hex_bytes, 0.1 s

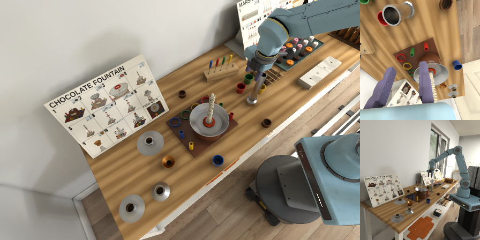R 251 523 475, 0 100 0, 42 0 -91, 44. Camera 1555, -6 87 50, 100 7 0

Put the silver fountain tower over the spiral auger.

8FB7DF85E800800800632
